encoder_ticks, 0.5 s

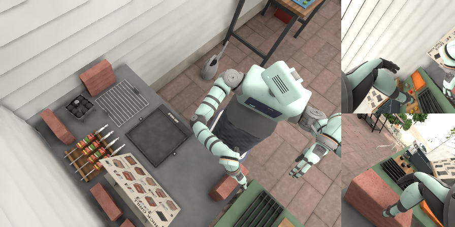R joints 92 27 -32 80 112 -108 22, 571 29 216, 0 0 -100, 25 97 0, 72, tips 13 -3 105, 20 81 106, 6 81 105. L joints 130 69 -47 103 117 -118 93, 503 133 513, 42 -6 -91, -89 16 -42, 72, tips 13 3 104, 20 -82 106, 5 -81 105. Torso joints 131. Base. Camera 900 -207 1295, -39 -17 -91, -52 85 6
3089,2358,1679,2964,3323,824,2300,72,13,-3,105,20,81,106,6,81,105,3528,2828,1514,3222,3376,706,3109,72,13,3,104,20,-82,106,5,-81,105,131,0,0,2048

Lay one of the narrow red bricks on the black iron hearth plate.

3038,2353,1674,2986,3279,855,2272,61,13,5,105,20,73,106,6,73,105,3527,2828,1514,3222,3376,706,3109,72,13,3,104,20,-82,106,5,-81,105,131,0,0,2048
